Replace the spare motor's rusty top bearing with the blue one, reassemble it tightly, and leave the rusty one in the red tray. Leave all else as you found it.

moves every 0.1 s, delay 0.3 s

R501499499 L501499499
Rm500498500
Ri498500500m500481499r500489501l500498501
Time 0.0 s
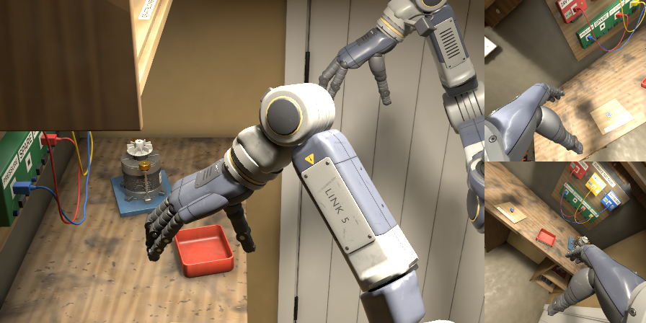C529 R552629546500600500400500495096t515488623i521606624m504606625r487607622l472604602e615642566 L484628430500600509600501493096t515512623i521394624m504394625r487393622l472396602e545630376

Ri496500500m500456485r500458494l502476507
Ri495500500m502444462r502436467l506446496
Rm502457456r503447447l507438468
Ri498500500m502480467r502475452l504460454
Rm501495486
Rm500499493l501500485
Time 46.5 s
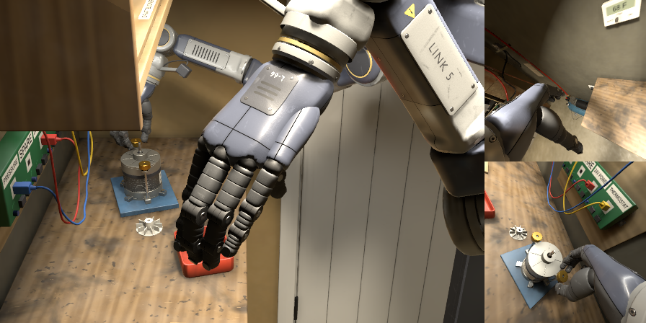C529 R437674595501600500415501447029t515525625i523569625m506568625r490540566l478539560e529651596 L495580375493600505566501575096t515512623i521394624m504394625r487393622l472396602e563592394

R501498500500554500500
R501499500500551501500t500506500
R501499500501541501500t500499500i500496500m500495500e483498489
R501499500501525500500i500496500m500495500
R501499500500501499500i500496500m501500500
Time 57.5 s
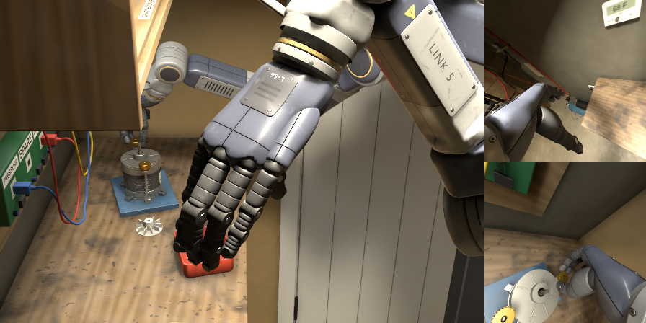C529 R437674595500600500425500566019t514529625i523563626m506563626r490540566l479539560e528654592 L495580374493600505566501575096t515512623i521394624m504394625r487393622l472396602e563592394

R502499500500448500500t500515497i499496498m500491498r500501498l501500498
R502499500499446500500t501520494i498492496m500489496r500500497
R501499500499445500500l501500497
R501499500499446500500i498491497r500500497l501500497
R501499500499446500500t500518494r500500497
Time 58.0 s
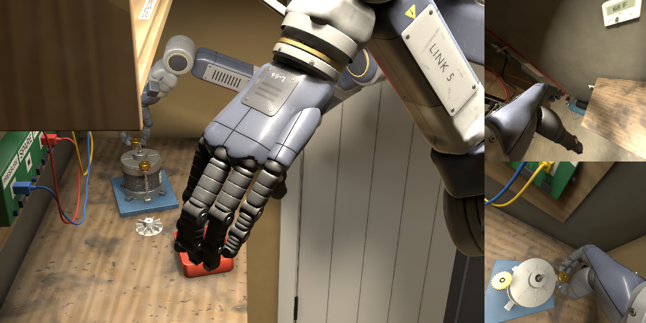C529 R437674595501600500401501514017t516530624i524561626m506562626r490540565l479539559e534653597 L495580374493600506566501575096t515512623i521394624m504394625r487393622l472396602e563592394

R501499500499446501500t499516495i499492497m500492497l500500498
R501498500499453501500t499507498i500496499m500496499r500500501l500501500
R501498499500465500500t500499500i500500499m500501500l500500501
R501498499500487500500t500498500i499502500m500502500
R501499500500511500500t499497500i499503500m500503500e509506505
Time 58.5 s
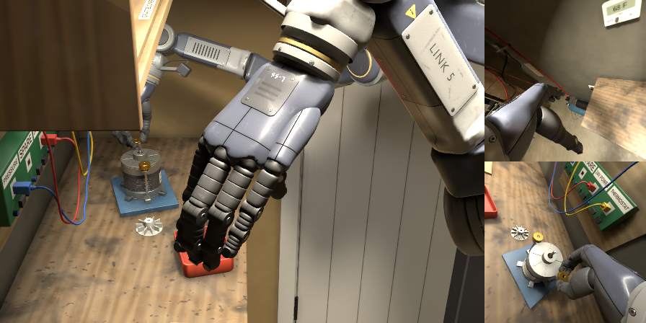C529 R437674595501600500436501423016t517530624i524561625m506561625r490540561l479539555e523640600 L495580374493600506566501575096t515512623i521394624m504394625r487393622l472396602e563592394

R502499500500532500500t499497500i500504500m500504500
R502499499500546500500t499496500i500506500m500506500r500500501l500500502
R502499499500551500500t499498500r500500502
R501499499500552500500r500500502e528524499
R501498498500552501500t499500500r500500502l500500502
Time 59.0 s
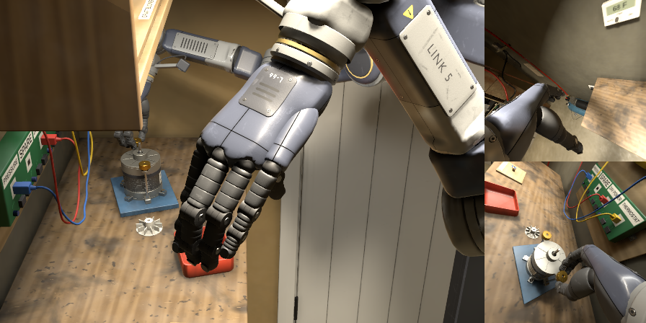C529 R437674595500600500434501425024t517526625i523565625m506565626r490540562l479539556e526642601 L495580375493600505566501575096t515512623i521394624m504394625r487393622l472396602e563592394

R501498498500551501500
R501498499500552500500t499506500i500495500m500494500r500500502
R501499500500553500500
R501499500500548500500t500506500i500495500e480500488
R501499500500538500500t500505500i500495500m500494500
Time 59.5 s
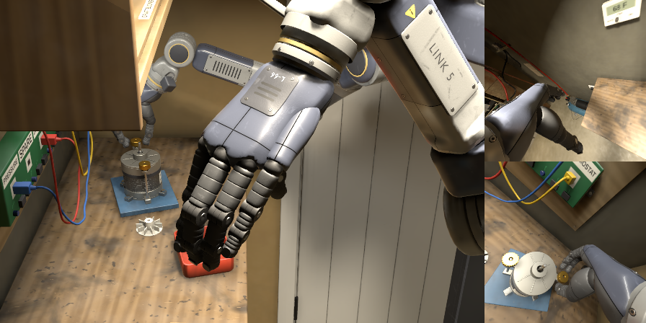C529 R437674595500600500400500502030t516524625i523569625m507569626r490540565l478539559e535652599 L495580374493600506566501575096t515512623i521394624m504394625r487393622l472396602e563592394

R501499500501518500500t500500499i500495500m500499500
R501499500501494499500i500495500
R501499500500472499500t501504499i500499500m500497499
R502499500499456499500t501511498i500498499m500494498r500501499l501500499e518497514
R502499500499449500500t501517496i499495498m499491497r500500497l501500497
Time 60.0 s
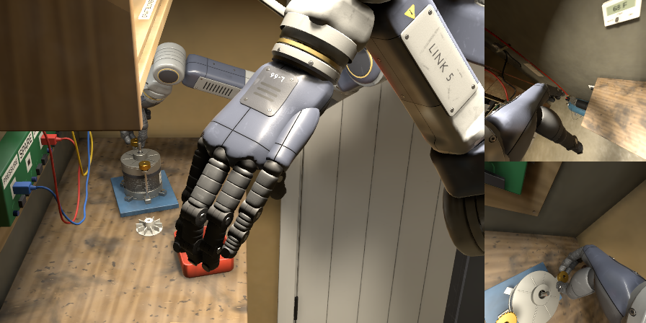C529 R437674595499600500425500566019t514528625i524561626m507563626r490540566l478539560e529653594 L495581374493600506566501575096t515512623i521394624m504394625r487393622l472396602e563592394

R502499500500448500500t501520494i499492497m499489496
R501499500500448500500t500519494r500500497
R501500500499448500500t499518494r500500497l501500497
R501499500499448500500r500500497
R500499500499446500500r500500497
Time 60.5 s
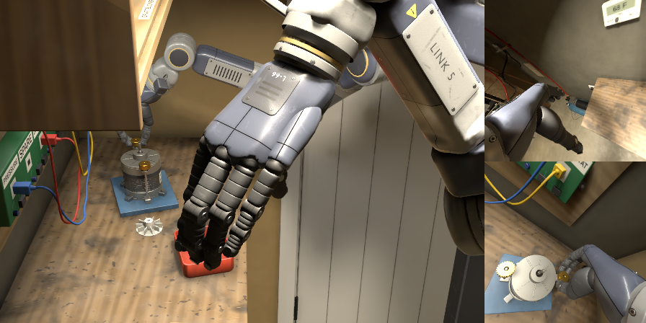C529 R437674595501600500401501489015t517531624i524560625m506562626r490540564l479539557e534649600 L495580374493600506566501575096t515512623i521394624m504394625r487393622l472396602e563592394

R500499500499449500500t498511497i499496499m500494498r500500499
R500499500499460501500t499502500i500499500m500499500r500500501l500500501
R500499500499473501500t500499500i500501500m500501500
R500499499499487500500t499498500i500502500m500503500
R501499499t499497500i500503500m500504500r500500501
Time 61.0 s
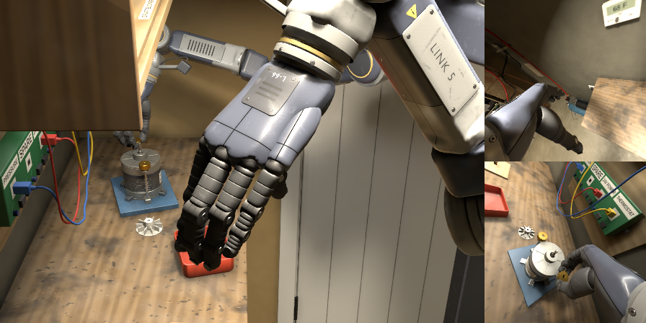C529 R437674595501600501444501417015t518531624i524560625m506562626r490540560l479539554e521637600 L495580374493600505566501575096t515512623i521394624m504394625r487393622l472396602e563592394

R502499499500499500500t498495500i500506500m500507500l500500501e498496501
R502498499t497495499i499506499r500500502l500500502
Rt498497499i499505500m500503499l500500503
Rt498500499r499501503l500500502
Rt499501500r500500502l500500502
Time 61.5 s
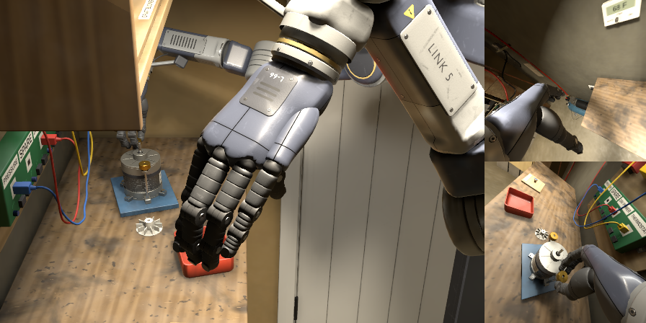C529 R437674595500600500466500406024t518526625i525564625m506566626r491539562l479539556e514631598 L495580375493600505566501575096t515512623i521394624m504394625r487393622l472396602e563592394

R501499500500501500500r500500502
R501499500500509500500r500500501
R502499500500520500500
R502500500500535500500
R502499499500547500500
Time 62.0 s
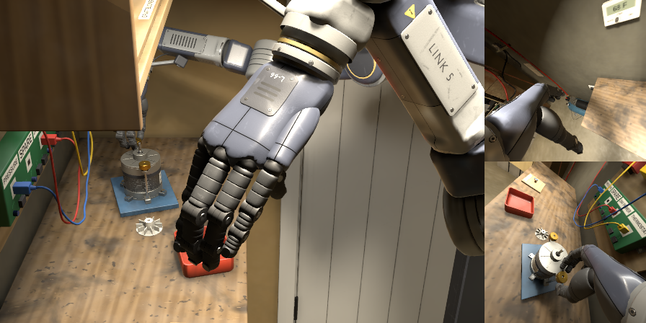C529 R437674595500600500466500406030t515524624i524569625m506569625r490540565l479539559e514631599 L495580374493600506566501575096t515512623i521394624m504394625r487393622l472396602e563592394

R502498499500551500500e536528504
R501498498500552501500
R501499498500552501500e515527487
R501499498500553500500t500501500i500498500m500499500
R501499499500554500500t500505500i500495500m500495500
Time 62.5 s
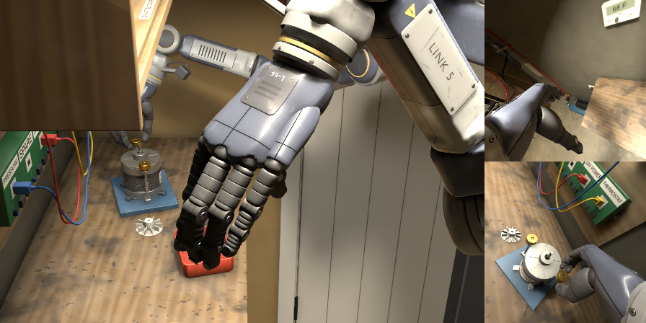C529 R437674595501600500414501449030t515524624i524569625m506569625r490540566l479539559e530644602 L495580375493600505566501575096t515512623i521394624m504394625r487393622l472396602e563592394

R500498499501554500500i500495500
R501498500501546500500t500504500i500495500m501495500
R501498500501535500500t500504500i500495500m501495500
R501499500500513500500t500501500i500495500m500495500e491497498
R501500500500489500500t500499500i500494500m499500500
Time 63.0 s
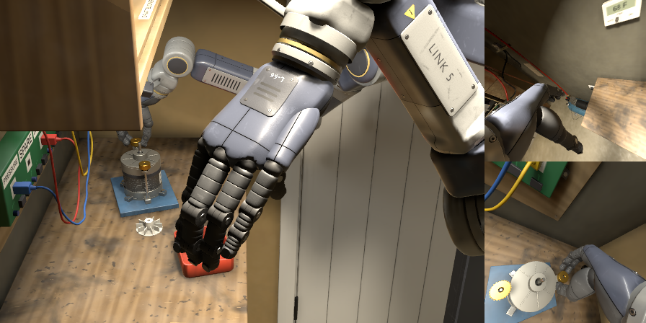C529 R437674595500600499410500544023t515528624i524565626m506565625r490540566l479539559e532654594 L495581374493600505566501575096t515512623i521394624m504394625r487393622l472396602e563592394

R502500500500469499500i500494500
R502500500500454499500t500507499i500498499m500497499
R502500500500447500500t501514496i499495497m500493497r500501498l500500498e514491515
R502499500499446500500t501520494i498492496m500490496r500500497l501500497
R502499500499446500500
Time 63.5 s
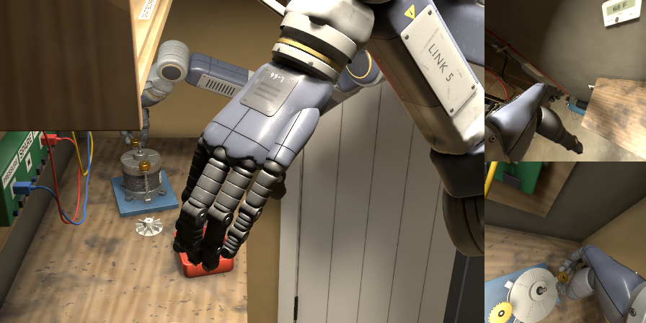C529 R437674595501600500409501542019t515527625i524559626m506563626r490540566l479539559e533654595 L495580374493600506566501575096t515512623i521394624m504394625r487393622l472396602e563592394

R501499500499445500500t500516495i498490497r500500497l501501497
R501498500499445500500t500516495r500500497
R501498500499446501500t500515495i498492497m500493497l500500498
R500498500499453501500t500507498i499496499m500497499r500499500l500499500
R500498500499465501500t500499500i500501500m500501500r500500502l500499501
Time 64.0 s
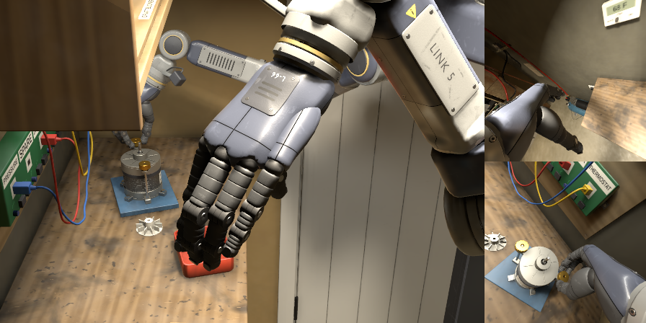C529 R437674595501600500411502455015t516530624i524560625m506561625r490540563l479539556e531646600 L495580374493600506566501575096t515512623i521394624m504394625r487393622l472396602e563592394

R501498499500487500500t499498500i500502500m500502500l500500502
R501498499500510500500t499497500i500503500m500504500
R501499500500531500500t499497500i500504500m500505500e528522510
R502499500500545500500t499496500i500506500m500505500r500500501l500500501
R502498499500551501500t499498500r500500502l500500502
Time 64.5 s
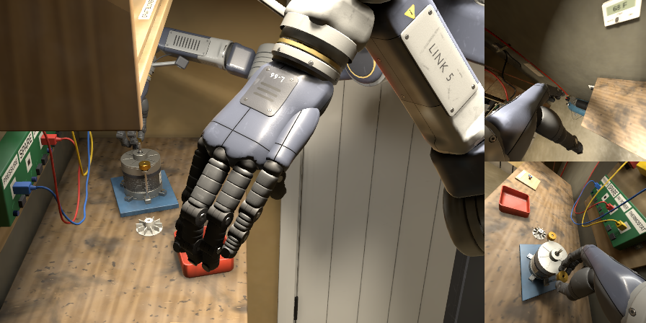C529 R437674595500600500460501409019t517528624i524562626m506562625r490540562l479539556e516633598 L495581374493600506566501575096t515512623i521394624m504394625r487393622l472396602e563592394

R501498498500552501500m500502500
R501498498500552500500r500500502
R501498499500552500500l500500501
R500499499500552501500t499506500i500494500m500496500l500500501e498510490
R501499499500553501500t499505500
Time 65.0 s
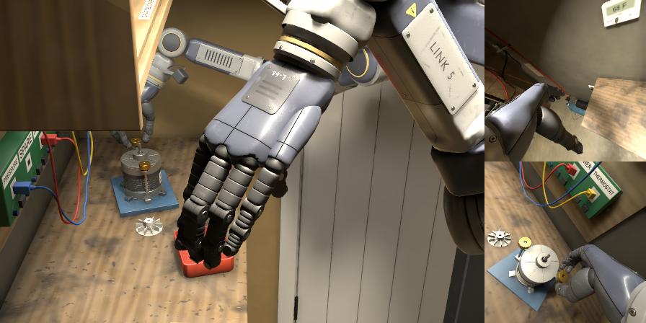C529 R437674595501600500404501473029t516524624i524568626m506568625r490540565l478539558e534650600 L495580375493600505566501575096t515512623i521394624m504394625r487393622l472396602e563592394

R501499500500548500500t500505500i500494500m500496500
R501498500501538500500t500504500i499494500m500496500
R501499500501518499500t501500500i499494500m500496501
R501499500500494499500m500496501e502497504
R502500500500472499500t500505499i500497499m500499499
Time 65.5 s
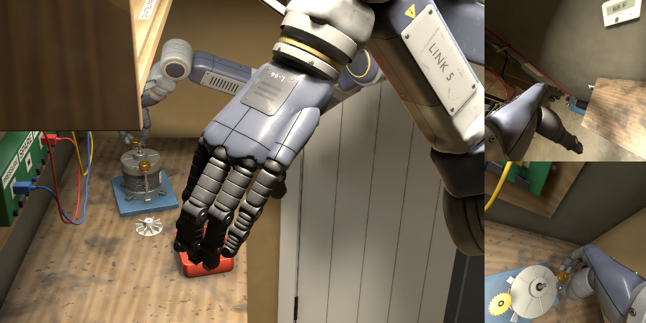C529 R437674595499600499416500555020t515528624i524563626m506565625r490540566l478539559e531654595 L495580374493600505566501575096t515512623i521394624m504394625r487393622l472396602e563592394

R503500500500456499500t500513496i499496497m500497497r500501498l501500498
R502500500499449500500t500520494i499492496m500494496r500500497e515493515
R501499500499448500500l501501497
R501499500500448500500t500517495i498490497r500500497
R501499500500447501500i498491497r500500497l500500498
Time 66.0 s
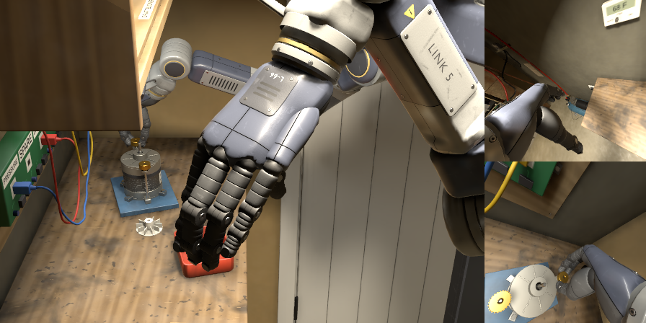C529 R437674595501600500407501536017t516529624i524560626m506563625r490540565l478539559e533653596 L495580375493600505566501575096t515512623i521394624m504394625r487393622l472396602e563592394

R500499500499447501500l500500498
R500499500499446500500r500500497l500500498
R500498500499450500500
R500498500499460500500r500501497l500501498
R500498499499473501500
